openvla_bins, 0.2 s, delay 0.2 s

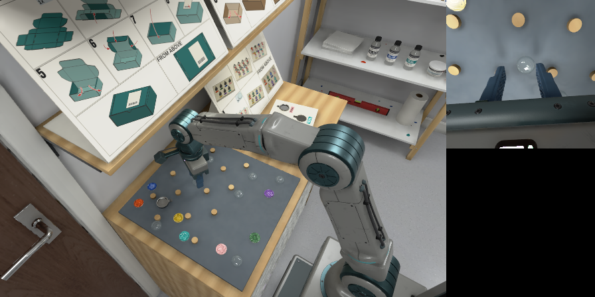R -84 92 867, 3 66 75, -48 -65 59, 44. Base. Camera 763, -4 -65 -76

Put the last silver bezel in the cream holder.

104 142 120 129 137 136 102 128 128 128
